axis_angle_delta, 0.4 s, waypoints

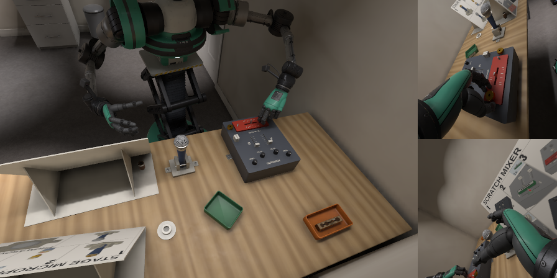R 393 -299 213, 45 88 16, 89 -46 1, 96, tips 15 -12 123, 21 106 124, 4 106 125, -13 107 122, -28 104 102. L 516 209 102, 1 0 -100, -44 90 0, 33, tips 15 -22 124, 24 -71 125, 6 -70 125, -10 -40 65, -22 -39 58. Base. Camera 979 -385 744, -54 37 -76, 48 87 8

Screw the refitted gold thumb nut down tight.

right position: 0.0 0.0 0.0
left position: -0.1 -0.2 0.0; rotation: -0.01 0.00 1.00 37.9; gripper: 3.3; thumb: 0.0 0.0 0.0; middle: 0.0 0.0 0.0; ring: 0.0 0.0 0.0; little: 0.0 0.0 0.1
base: 0.0 0.0 0.1
